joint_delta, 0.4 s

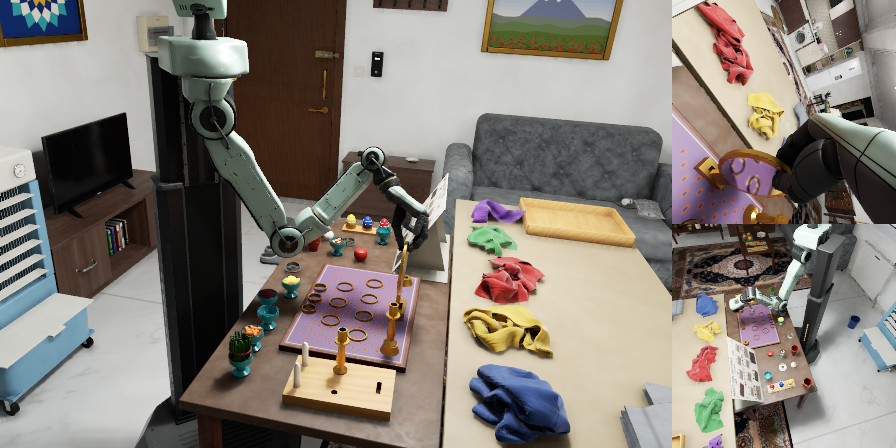R joints -72 23 116 -38 -106 -7, 368 454 1021, 35 -32 -88, 67 74 0, 4, tips 20 43 148, 31 66 150, 8 66 150, -14 52 68. Torso joints 645. Base. Camera 1420 -406 1642, -79 47 -39, 49 87 5

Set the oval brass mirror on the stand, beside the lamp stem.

R505485514520521507496t504530487i497485493m499486493r500500500 B500500500
